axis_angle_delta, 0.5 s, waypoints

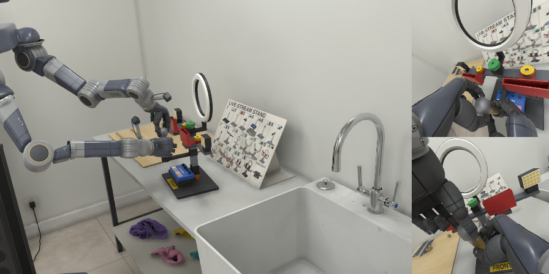R 610 32 203, -6 91 -42, 100 6 0, 17, tips 13 29 124, 18 62 126, 3 62 125, -14 57 122, -27 58 109. L 609 34 258, -1 0 -100, -39 -92 0, 36, tips 15 -20 125, 24 -71 126, 6 -72 125, -10 -40 66, -22 -40 59. Base. Camera 805 -1560 828, -1 93 -36, 100 -1 -8

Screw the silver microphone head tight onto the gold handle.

right position: 0.0 0.0 0.0; rotation: -0.06 -0.18 0.98 0.2; gripper: 0.3; thumb: 0.4 3.3 -1.4; index: 0.1 -2.2 -0.9; middle: 0.2 -0.9 -0.4; ring: 0.1 -0.2 -0.1; little: 0.0 0.1 0.0
left position: 0.0 0.2 0.0; rotation: 0.00 0.01 -1.00 20.1; gripper: 1.8; thumb: 0.2 -3.0 -0.9; index: -0.2 1.6 -0.4; middle: 0.0 1.3 -0.5; ring: 0.0 0.0 -0.4; little: 0.1 0.0 -0.3
base: 0.0 -0.1 0.0
